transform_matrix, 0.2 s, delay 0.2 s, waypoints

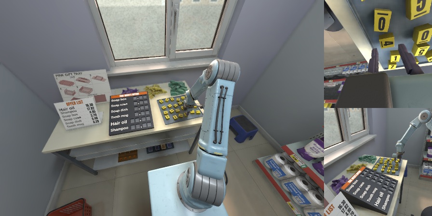R 535 -153 60, -1 0 -100, 100 -4 0, 42. Camera 18 168 732, 67 -14 -73, -21 -98 0
matrix: 0.045 0.999 -0.005 0.535 0.999 -0.045 -0.004 -0.153 -0.005 -0.005 -1.000 0.060; gripper: 0.042

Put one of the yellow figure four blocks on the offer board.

matrix: 0.047 0.999 -0.003 0.535 0.999 -0.047 -0.005 -0.153 -0.005 -0.003 -1.000 0.054
